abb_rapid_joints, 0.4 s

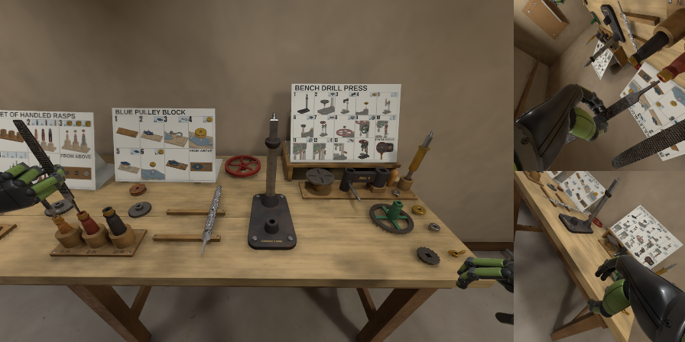R joints -20 39 67 127 94 -98 -28, 269 -419 117, 22 12 -97, 84 48 25, 48, tips 15 16 124, 24 78 125, 6 79 125, -10 41 65, -21 39 60. L joints 12 45 40 101 106 -74 -133, 477 452 262, 100 -2 1, 2 100 3, 17, tips 15 -30 124, 24 -62 125, 7 -62 125, -10 -43 56, -22 -42 51. Torso joints 328. Base. Camera 108 -1 515, 82 -1 -57, -2 -100 0
T_ROB_R: MoveAbsJ [-19.9,38.6,67.1,127.3,93.8,-98.3,-28.5], vmax, fine, tool0;
T_ROB_R: g_MoveTo 47.7;
T_ROB_R: Set_thumb [15.2,15.8,124.2];
T_ROB_R: Set_index [23.6,78.4,125.3];
T_ROB_R: Set_middle [6.2,78.6,125.4];
T_ROB_R: Set_ring [-9.7,40.7,65.4];
T_ROB_R: Set_little [-21.5,39.2,59.8];
T_ROB_L: MoveAbsJ [12.1,44.6,40.1,100.8,106.1,-73.7,-132.7], vmax, fine, tool0;
T_ROB_L: g_MoveTo 17.1;
T_ROB_L: Set_thumb [15.1,-29.8,124.0];
T_ROB_L: Set_index [23.8,-62.0,125.3];
T_ROB_L: Set_middle [6.7,-61.9,125.3];
T_ROB_L: Set_ring [-10.1,-43.3,55.8];
T_ROB_L: Set_little [-21.7,-41.6,51.3];
Set_torso [328.4];
Set_base [0.0,0.0,0.0];

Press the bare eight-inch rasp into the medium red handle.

T_ROB_R: g_MoveTo 47.9;
T_ROB_R: Set_thumb [15.3,15.6,124.2];
T_ROB_R: Set_ring [-9.8,40.8,65.2];
T_ROB_R: Set_little [-20.8,39.0,59.3];
T_ROB_L: MoveAbsJ [12.0,44.4,40.1,100.7,106.1,-73.7,-133.0], vmax, fine, tool0;
T_ROB_L: g_MoveTo 2.7;
T_ROB_L: Set_thumb [14.8,-43.8,120.0];
T_ROB_L: Set_index [22.6,-54.6,123.1];
T_ROB_L: Set_middle [6.4,-55.5,121.9];
T_ROB_L: Set_ring [-10.2,-43.6,55.6];
T_ROB_L: Set_little [-21.0,-40.7,52.1];
Set_base [0.0,0.1,0.0];
